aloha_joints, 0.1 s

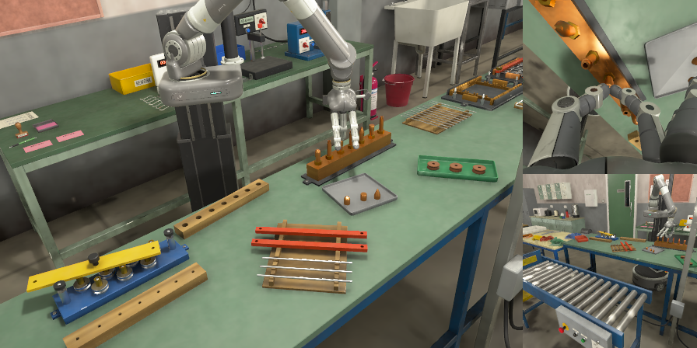R joints -57 46 21 104 -37 41 89, 208 521 134, 0 0 -100, 100 -8 0, 0, tips 0 -12 176, 30 124 157, 0 9 178, -30 125 156. Torso joints 933. Base. Camera 1590 192 801, -87 2 -50, 7 99 -9
[-1.002, 0.802, 0.370, 1.809, -0.653, 0.717, 1.549, 0.00, 0.000, -0.012, 0.176, 0.030, 0.124, 0.157, 0.000, 0.009, 0.178, -0.030, 0.125, 0.156, 0.933, 0.000, 0.000, 0.000]

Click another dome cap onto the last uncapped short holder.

[-1.011, 0.830, 0.359, 1.800, -0.655, 0.698, 1.560, 0.00, 0.000, -0.006, 0.173, 0.030, 0.117, 0.163, 0.000, -0.001, 0.174, -0.030, 0.117, 0.163, 0.932, 0.000, 0.000, 0.000]
